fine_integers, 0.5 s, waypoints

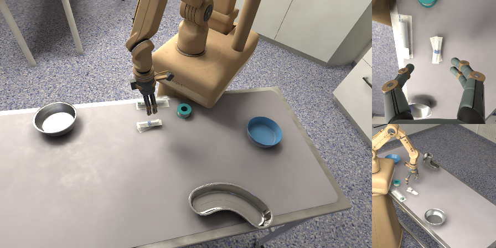R 334 8 926, -6 4 -100, 60 80 0, 67, tips 0 -45 122, 10 37 123, -10 37 123. Camera 749 339 1529, -55 -24 -80, -52 85 11
33389,757,92556,-9642,-29147,-294,6725,0,-4455,12227,967,3710,12317,-967,3710,12317

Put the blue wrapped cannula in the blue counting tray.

34068,1194,88756,-11823,-28317,-517,4024,0,-2871,12230,967,2406,12323,-967,2406,12323
